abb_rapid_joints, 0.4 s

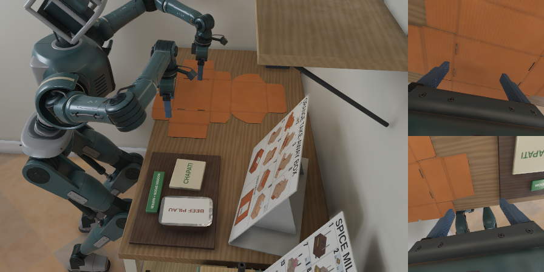R joints 117 42 -94 117 -67 92 -101, 368 -132 156, 2 3 -100, -7 -100 -3, 97. L joints 112 41 -109 90 -72 88 -141, 491 216 87, -6 1 -100, -12 -99 -1, 110. Torso joints 254. Base. Camera 423 -1293 968, 4 77 -63, 100 -5 1
T_ROB_R: MoveAbsJ [116.8,41.8,-94.2,116.6,-66.6,91.7,-101.2], vmax, fine, tool0;
T_ROB_R: g_MoveTo 97.1;
T_ROB_L: MoveAbsJ [111.6,40.5,-109.4,90.3,-71.7,88.1,-140.6], vmax, fine, tool0;
T_ROB_L: g_MoveTo 110.0;
Set_torso [253.7];
Set_base [0.0,0.0,0.0];

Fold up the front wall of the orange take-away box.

T_ROB_R: MoveAbsJ [114.7,29.0,-96.2,122.7,-72.1,77.4,-72.1], vmax, fine, tool0;
T_ROB_R: g_MoveTo 39.1;
T_ROB_L: MoveAbsJ [105.3,36.4,-110.5,82.7,-72.0,86.8,-144.4], vmax, fine, tool0;
Set_base [0.0,0.1,0.0];
